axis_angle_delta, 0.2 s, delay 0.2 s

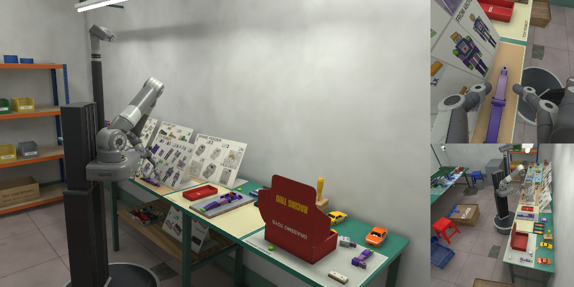R 180 332 871, 50 -33 -80, -57 -82 -1, 43, tips 0 -34 176, 30 125 157, 0 32 178, -30 125 157. Base. Camera 647 -1572 1558, -4 97 -24, 100 5 3

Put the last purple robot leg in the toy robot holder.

position: 0.0 0.2 -0.5; rotation: 0.37 -0.93 -0.09 0.5; gripper: 4.3; thumb: 0.0 0.0 0.0; index: 0.0 0.0 0.0; middle: 0.0 0.0 0.0; ring: 0.0 0.0 0.1
base: 0.0 0.0 0.0
